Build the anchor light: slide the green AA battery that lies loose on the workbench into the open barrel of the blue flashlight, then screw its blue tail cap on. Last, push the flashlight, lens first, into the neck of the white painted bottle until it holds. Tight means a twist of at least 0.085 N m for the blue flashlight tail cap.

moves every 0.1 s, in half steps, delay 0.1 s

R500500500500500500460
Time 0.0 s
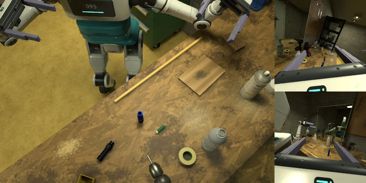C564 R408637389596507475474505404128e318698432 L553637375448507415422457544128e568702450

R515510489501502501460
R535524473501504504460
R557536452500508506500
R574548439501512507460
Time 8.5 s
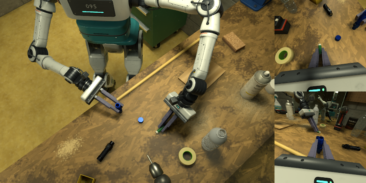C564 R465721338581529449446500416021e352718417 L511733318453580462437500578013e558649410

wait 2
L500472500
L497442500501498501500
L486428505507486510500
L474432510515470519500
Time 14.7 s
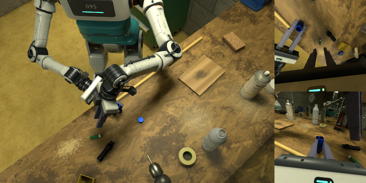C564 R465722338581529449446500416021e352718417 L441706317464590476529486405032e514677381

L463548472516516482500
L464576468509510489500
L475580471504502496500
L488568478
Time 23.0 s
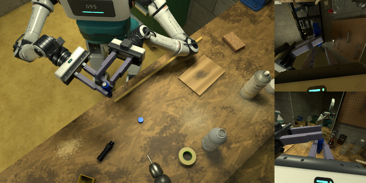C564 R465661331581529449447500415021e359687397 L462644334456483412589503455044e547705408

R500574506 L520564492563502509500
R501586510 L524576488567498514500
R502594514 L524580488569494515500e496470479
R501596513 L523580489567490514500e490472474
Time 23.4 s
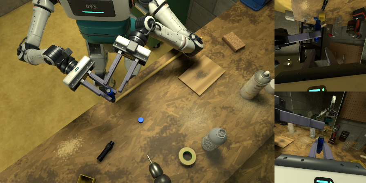C564 R465677333581529449446500416021e356695401 L467658332457519412588528463044e549699406

R501596513501500501500 L524580491566484512500
R501596516 L526578492565480511500
R501596516 L526578492565476508500
R502596514e489542535 L526576495563474506500
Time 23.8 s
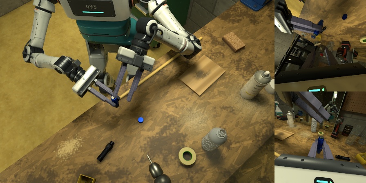C564 R465701336581529449446500416021e353711410 L473678329465561429587549500044e543692398

R501586510 L527576497561470503500e487460477
R500566506 L528574495559468499500e499444482
R500548503 L530572497557464496500e492444480
R500540500 L528570498555462495500e487446480
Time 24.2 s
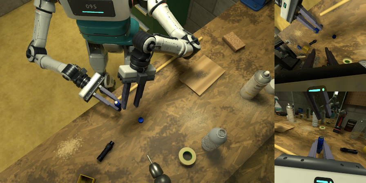C564 R465716338581529449446500416021e352716415 L479693329477586454583542537044e541685394

R499528499 L530568500554460490500e474448475
R500518500 L530568500553458486500e465450475
R500508500 L524572499544464486500e465458478
L521582499530472488500e475482485
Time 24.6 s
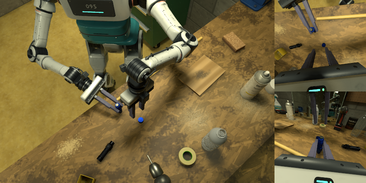C564 R465721338581529449446500416021e352718417 L485708329494599489567512573044e535673388

L514582498517482492500e486508494
L507572499e499518499
R500500500 L503552500e504522502
L500526500e504512502
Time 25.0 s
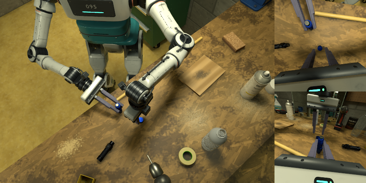C564 R465722338581529449446500416021e352718417 L487726328500600500559500581044e532674387

L499510499e500506500
L500502500500500500500e500500500
Le500498500
hold
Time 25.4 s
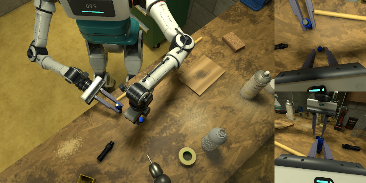C564 R465722338581529449446500416021e352718417 L487727328500600500559500581044e532675387

L500500500
hold
hold
L499514499
L497530497
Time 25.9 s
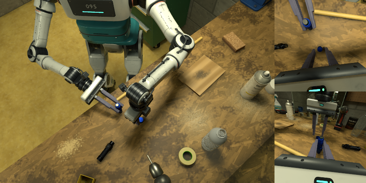C564 R465722338581529449446500416021e352718417 L487728328500600500559500581044e532675387

L499532499
L500524500
L503512500
L501504499
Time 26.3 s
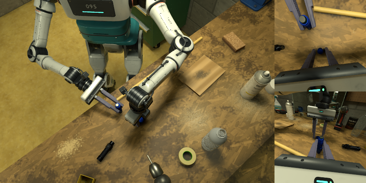C564 R465722338581529449446500416021e352718417 L487734328500600500559500581044e532678387

hold
L499500501500500500460
L500500500500500500460
L500500500500500500460
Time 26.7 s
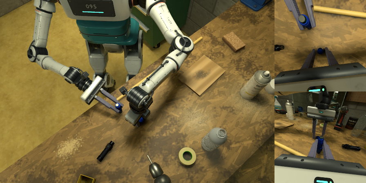C564 R465722338581529449446500416021e352718417 L487734328500600500559500581044e532678387

hold
hold
L500500500500500500473
hold
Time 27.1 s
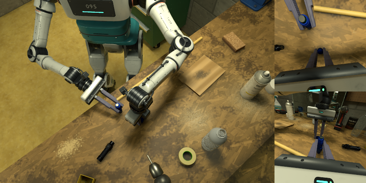C564 R465722338581529449446500416021e352718417 L487734328500600500559500581024e532678387

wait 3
L500472500
L499442501
L491420505
L481412512501494501500e495448494
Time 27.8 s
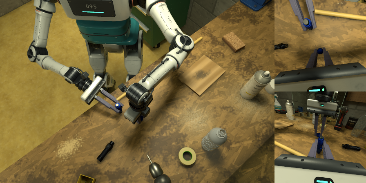C564 R465722338581529449446500416021e352718417 L486723328500600500559500581024e531673386

L467424523500462508500e506454500
L455442531499430517500e515478508
L446454536504418521500e517494509
L442460538506418524500e515500508
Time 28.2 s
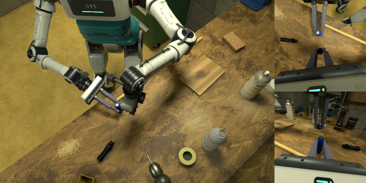C564 R465722338581529449446500416021e352718417 L477709335490599498519504598024e533667387

L448472532508432520500
L464490526508450514500
L478508515504474507500
L490518507500492503500
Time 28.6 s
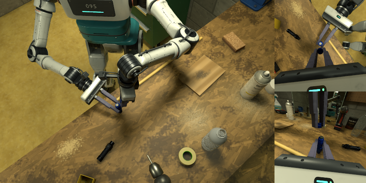C564 R465722338581529449446500416021e352718417 L469705340480598496481500598024e535668388

L497518503
L500514500
L501510499
L500506500
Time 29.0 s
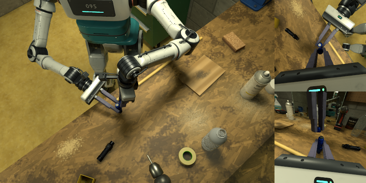C564 R465722338581529449446500416021e352718417 L468709341480598495480500598024e536670389

L500502500
hold
hold
L490502498
L480506497
